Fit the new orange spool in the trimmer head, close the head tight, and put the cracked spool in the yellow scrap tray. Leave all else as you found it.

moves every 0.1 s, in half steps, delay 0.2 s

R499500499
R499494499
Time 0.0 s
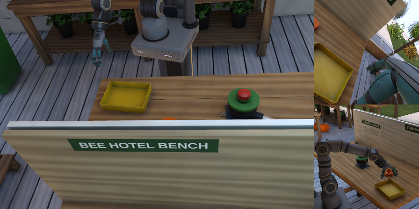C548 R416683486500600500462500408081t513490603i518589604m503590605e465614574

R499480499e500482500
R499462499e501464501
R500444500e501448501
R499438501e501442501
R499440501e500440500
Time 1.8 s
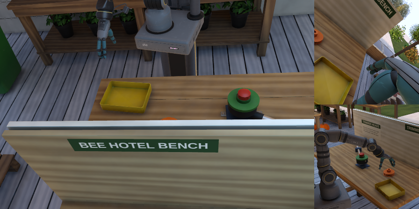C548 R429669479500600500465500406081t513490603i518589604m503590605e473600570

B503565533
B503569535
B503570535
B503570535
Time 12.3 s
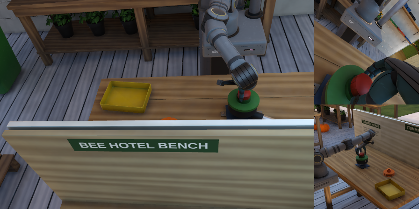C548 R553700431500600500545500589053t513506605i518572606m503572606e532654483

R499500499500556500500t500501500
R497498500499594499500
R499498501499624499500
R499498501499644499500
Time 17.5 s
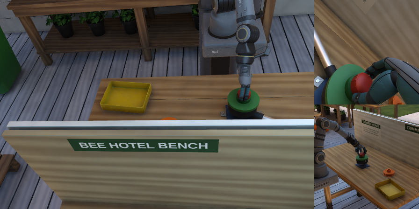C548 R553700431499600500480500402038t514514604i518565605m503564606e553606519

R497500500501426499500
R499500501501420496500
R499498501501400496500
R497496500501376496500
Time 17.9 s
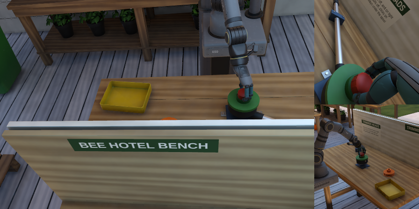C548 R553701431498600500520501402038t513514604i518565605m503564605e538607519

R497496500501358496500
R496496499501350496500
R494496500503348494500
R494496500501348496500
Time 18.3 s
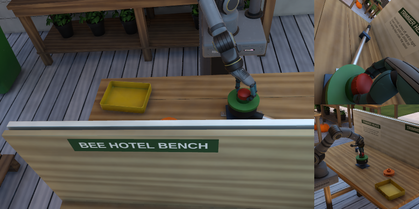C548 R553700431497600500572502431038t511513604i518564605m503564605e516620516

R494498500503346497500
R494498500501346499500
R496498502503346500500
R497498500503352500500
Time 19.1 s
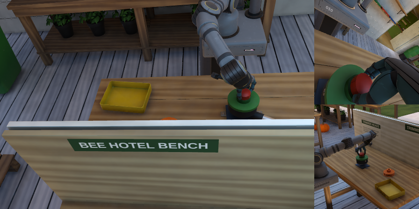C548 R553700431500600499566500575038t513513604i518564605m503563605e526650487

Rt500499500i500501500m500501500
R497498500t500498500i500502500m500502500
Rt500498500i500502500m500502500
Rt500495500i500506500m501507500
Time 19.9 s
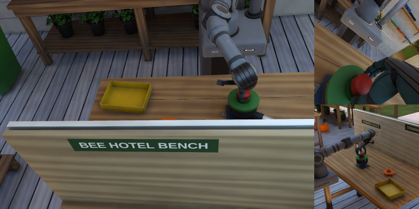C548 R553700431500600500545500589051t513507604i518571606m504571606e533652483

R500500500499546499500
R497500500499584499500
R499498501500616500500
R499498501501640499500e386446585
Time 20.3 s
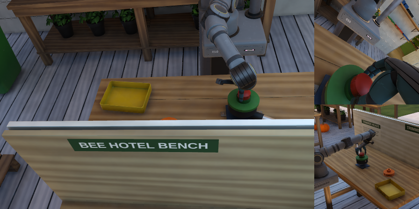C548 R553700431500600500553500585053t513506604i518572606m504572606e531651484

R499496501500650497500
R499498501500654497500
R500498503500656497500
R500498503500656497500
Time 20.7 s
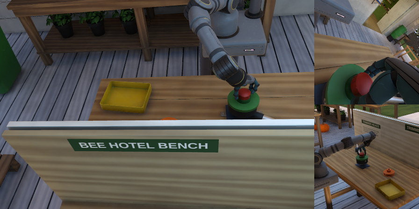C548 R553700431499600499594501535053t513506604i518572606m504572606e515643495

R500500503500656497500
R499502501499654499500
R497504503499650499500
R496502502497628500500
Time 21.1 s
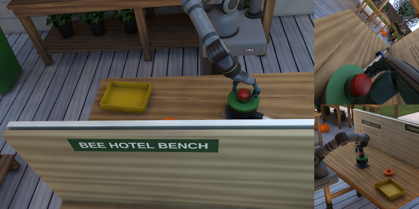C548 R553700431499600500589501454053t513506604i518572606m504572606e510627512

R496498499496606499500
R496494496496586499500e628450515
R497492497496578499500
R499492499497574500500e609478508
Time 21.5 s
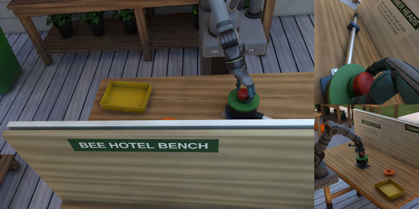C548 R553701432499600502536502407053t513506604i518572606m504572606e530610518

R500492497497572500500e601486506
R498492496497570500500e586494504
R498494496497570500500
R497494497499580501500
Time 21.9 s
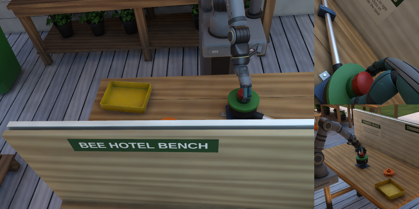C548 R553701431500600501497501400053t513506604i518572606m504572606e548606519

R497496497499606501500
R497496497499630501500
R500498497499646501500
R499498499499652501500
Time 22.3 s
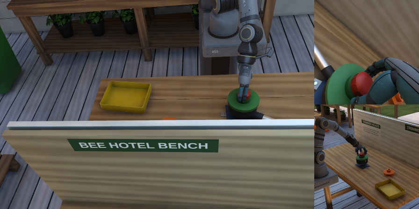C548 R553700431500600501456501410053t513506604i518572606m504572606e559606518

R501500501499654501500
R501500501499654501500
R503502503500654500500
R503502503501654499500
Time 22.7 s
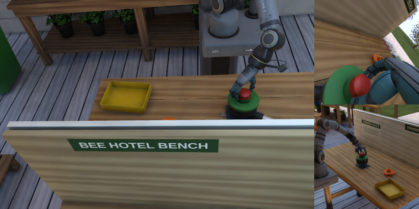C548 R552700431500600500405500468053t513506604i518572606m504572606e568613509

R503502503501654499500
R503500503503640500500t500505500i500496500m500495500
R500500503503614500500
R499498501503582500500t500505500i500496500m500495500
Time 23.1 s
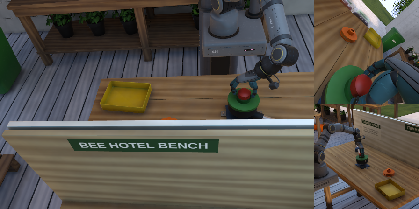C548 R553700431500600499413501549053t513506604i518572606m504572606e571628495

R499498501501548499500t500505500i500495500m500494500
R497498500501516499500t500504500i500495500m500494500
R499500501500482500500t500499500i500495500m500494500
R497498500500446500500t501503500i500498499m500499499
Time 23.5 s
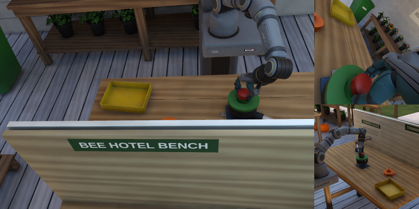C548 R553700431500600500449500586043t513511605i518567606m504566606e567639487

R500498500500406500500t501510499i500494499m500498499
R499498499500374500500t501517497i499491498m500496498
R499498499500356500500t501517497i499490498m500494498
R497498500500348500500t501517497i499488498m500493498
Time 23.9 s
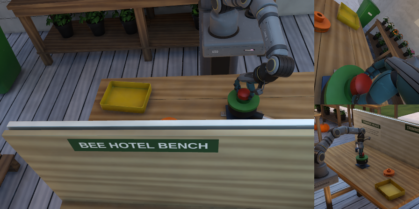C548 R553700431500600500434500575040t513512605i518565605m504564606e569635489

R499498501500346500500i500488498e483400596
R499498501501344501500
R499498501500344500500i500489498
R500498503500344500500
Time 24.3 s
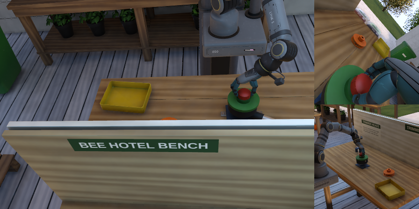C548 R553700431500600500400500507039t513512604i517564605m503563605e572620503

R500498503500346500500
R500498503500358500500
R500498503500380500500t499518497
R500498503499404499500
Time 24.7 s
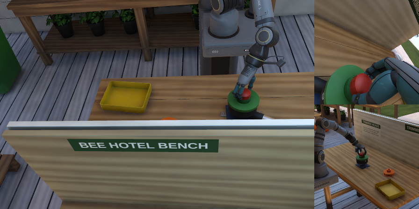C548 R553700431500600500428500430038t514512604i518564605m503563605e564609515

R499500501499420499500
R497500500499426499500
R496500502500428500500e409506498
R496500502500430500500
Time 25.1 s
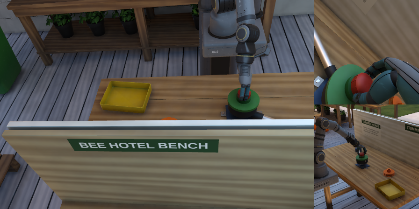C548 R553700431500600501480501402038t512514604i518566605m503565605e554606520

R497500500499430499500e398520496
R497498500500428497500
R497498500501410496500
R499498499501386496500
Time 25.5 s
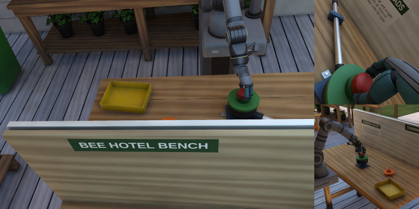C548 R553700431498600500519500402038t512514604i518566605m503565605e541607519

R499496499501364496500
R496496499501352496500
R496496499501348496500
R496498499501346496500
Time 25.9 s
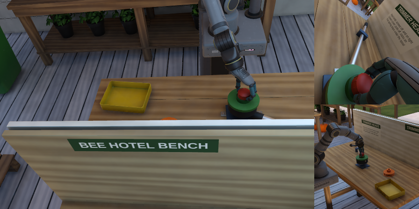C548 R553700431497600500567502426038t511514604i518565605m503565605e521616516

R496498499503346497500
R496498499503346497500
R497498500503346500500
R496498502503348500500
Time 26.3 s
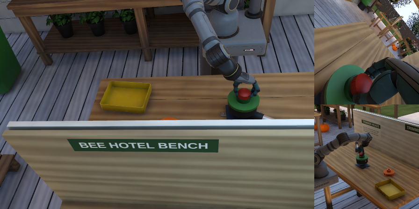C548 R553700431499600498600501499038t513513605i518564605m503564605e513634503

R497498500503368500500
R497498500504396501500t498514497i500490498m501494499
R497498500504434501500t499506500i500496500m500498500
R497498500503464500500t500499500i499500500m499500500
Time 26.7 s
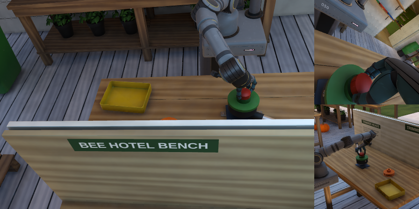C548 R553700431500600498569501572038t513513605i518565605m503564605e526647488

Rt501499500i500501500m500501500
Rt501498500i500501500m500501500
Rt500498500i500502500m501502500
Rt500496500i500504500m500505500
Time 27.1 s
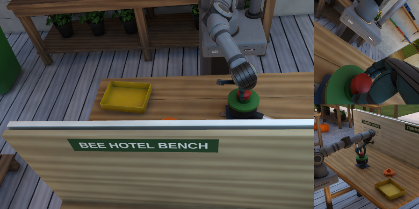C548 R553700431500600500546500589042t513512605i518567605m503565606e534650484

Rt500495500i500505500m500506500
Ri500503500
hold
R499498501500516500500t499499500
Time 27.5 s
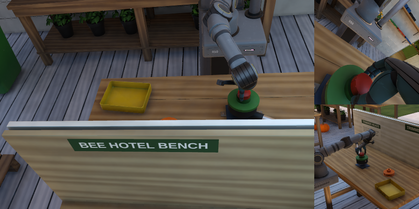C548 R553700431500600500545500589049t513508605i518571605m503570606e534650483

R499498501500536500500
R499498501500572500500
R499498501500608500500
R499500501500634500500t500501500
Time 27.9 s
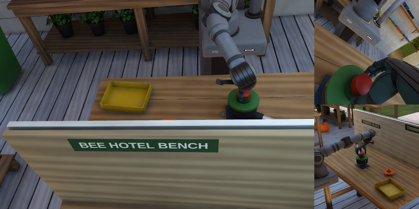C548 R553700431500600500551500586053t513506605i518572605m503572606e532650484

R499498501499648499500
R500498503500654497500
R500498503500656497500
R499500501500656497500
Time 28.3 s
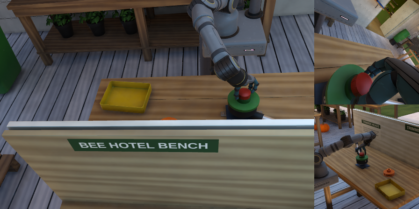C548 R553700431499600499591501541053t513506605i518572605m503572606e519641494

R499500501500656497500
R499502501500656497500
R497504503499654499500
R496502502499634499500
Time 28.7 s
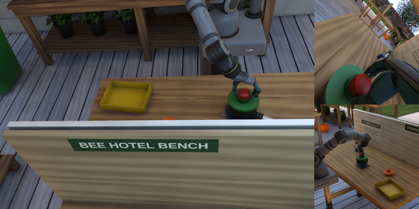C548 R553700431499600500592501460053t513507605i518572605m503572606e514625510

R494498500497610500500
R494494497497588500500
R497494497497576500500e608468510
R500494497497572500500
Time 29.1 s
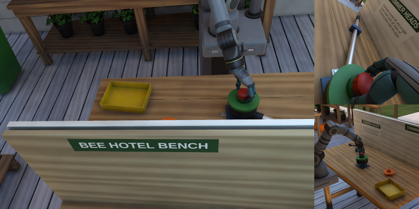C548 R553701431499600501540501408053t513507605i518572605m503572606e531610518

R500494497497570500500e597488507
R500494497497570500500
R499494499497570500500
R499494499497572500500
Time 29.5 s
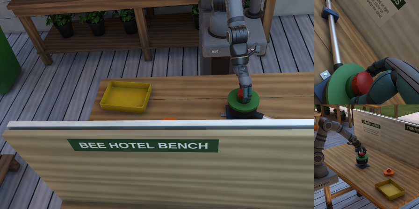C548 R553701431500600501501501400053t513507605i518572605m503572606e548606519

R497496497499592501500e567512489
R498496496499618501500
R497496494499640501500
R498496496497650503500
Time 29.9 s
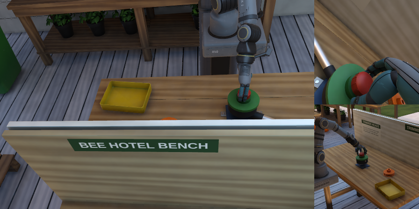C548 R553700432500600501463501407053t513507605i518572605m503572606e559606519

R500498500499654501500
R501500501499654501500
R503502503500654500500
R503502503500654500500
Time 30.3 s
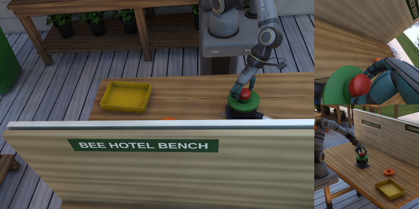C548 R552699431500600500409500458053t513507605i518572605m503572606e570612511

R503502503501654499500
R503502503501650499500t500501500i500498500m500498500
R501500501501628499500t500504500i500495500m500495500
R499500501503600500500m500495500
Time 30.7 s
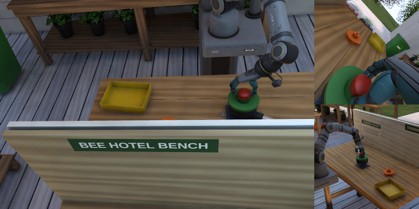C548 R553700431500600499408500539053t513507605i518572605m503572606e574627497

R499498501503564500500t500504500i500495500m500495500
Rt500504500i500495500m500494500
R499498501501498499500t500504500i500495500m500494500
R499498501499466499500t500499500i500501500m500494500
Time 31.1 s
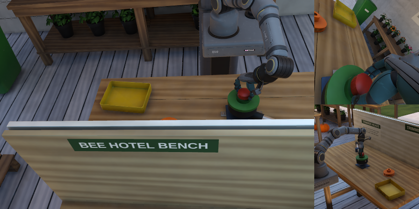C548 R553700431499600500447500585044t513510605i518567605m503567606e569639487

R500498500499424499500t501506499i500496499m500498499
R499498499500390500500t501514498i500491498m501497498
R499498499500364500500t501517497i499488498m501496498
R497498500501350501500t501517497i499487498m501494498
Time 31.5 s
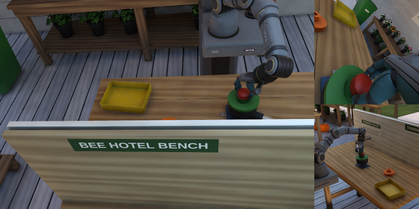C548 R553700431500600500439500579041t513511605i518565605m503563606e570637489

R497498500501346501500t502518497
R499498501501344501500
R499498501500344500500
R500498500500346500500
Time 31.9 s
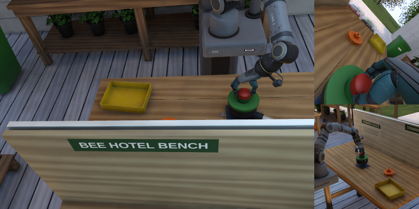C548 R553700431500600500401500517038t512513604i518564605m503563605e575622501

R500498500500346500500
R501498501500348500500
R500498503500368500500
R500498503499392499500
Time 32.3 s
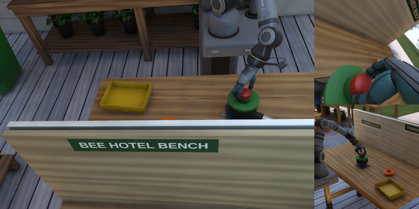C548 R553700431500600500421500438038t513512605i518564605m503563605e568610515

R499498501499414499500
R499498501499426499500t499516496i500486497m500493498
R497498500500430500500
R497498500500430500500e408506497
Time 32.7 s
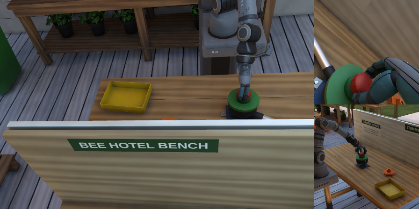C548 R553700431500600501475501403038t514514605i518566605m503564605e557606520

R497498500500430500500
R497498500500430497500e403520493
R499498499501422496500
R500496500501400496500
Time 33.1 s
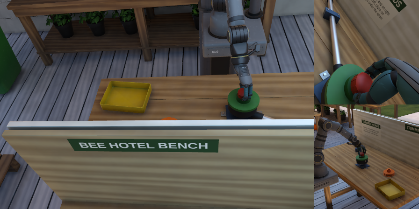C548 R553700431498600500513501401038t513514604i518566605m503564605e544606519

R500494500501376496500
R497492500500358494500
R496492499500350494500
R496494499501346496500t504517498i499487498m501493499
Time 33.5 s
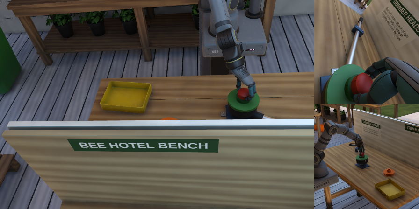C548 R553700431497600500559502419038t511514604i518565605m503564605e527612517

R496496499503346497500
R494500500501346499500
R496500502503348500500
R496500502503348500500
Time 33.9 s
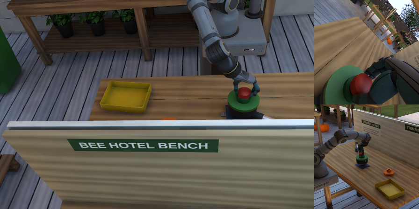C548 R553699431499600499599501488038t512513604i518564605m503563605e515629505

R497498500503356500500
R499498501503378500500
R499498501503410500500
R499498501501446501500
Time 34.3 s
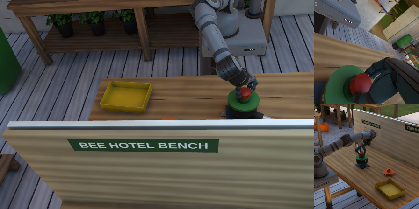C548 R553699431500600499577501564038t513513605i518565605m503564605e525644489

R499498501
hold
hold
hold
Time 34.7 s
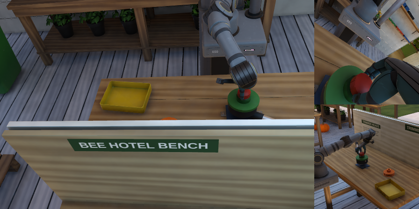C548 R553699431500600500546500589038t513513605i518564605m503564605e535649484

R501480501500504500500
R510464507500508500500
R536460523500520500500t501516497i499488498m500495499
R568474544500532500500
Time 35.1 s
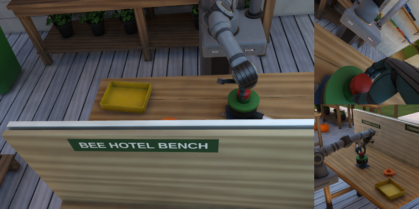C548 R553698431500600500546500589038t513513605i518564605m503563605e535649484

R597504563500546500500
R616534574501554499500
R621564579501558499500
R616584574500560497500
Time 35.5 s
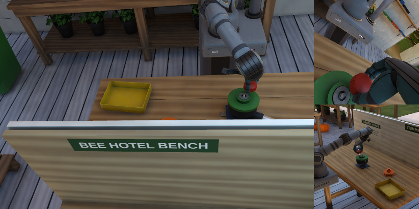C548 R561694436499600499557501582038t513513605i517564605m503563605e530640488

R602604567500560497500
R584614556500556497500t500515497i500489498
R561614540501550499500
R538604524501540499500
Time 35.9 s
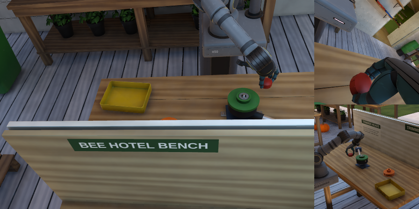C548 R579705447499600499579501561038t513513605i517564605m503563605e526634494

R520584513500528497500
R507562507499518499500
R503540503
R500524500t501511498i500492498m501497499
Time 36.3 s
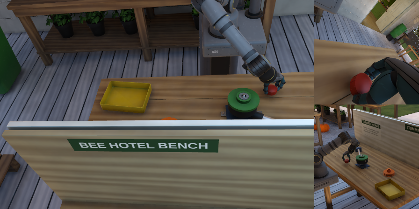C548 R587722452500600500591500540038t512513604i518564605m503563605e525636493

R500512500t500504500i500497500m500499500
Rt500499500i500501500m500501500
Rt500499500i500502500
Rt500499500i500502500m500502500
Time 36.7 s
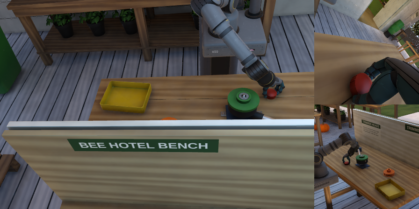C548 R588728452500600500593500537039t512512604i518564605m503563605e524638492

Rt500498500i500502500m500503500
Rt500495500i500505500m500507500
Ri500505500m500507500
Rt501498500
